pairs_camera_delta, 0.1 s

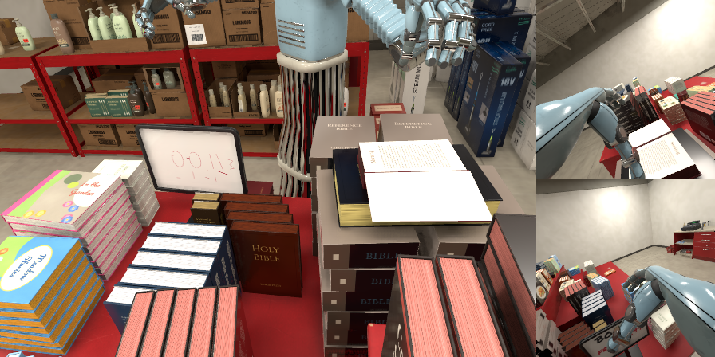R -276 -447 1034, 62 78 -11, -72 51 -46, 108, tips 16 23 126, 25 155 127, 7 155 127, -11 156 122, -28 156 103. L 251 -194 610, -11 94 32, 6 -31 95, 108, tips 16 -9 119, 25 -170 118, 7 -170 118, -12 -171 113, -28 -166 92. Camera 1597, -9 -81 -58

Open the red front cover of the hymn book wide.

done
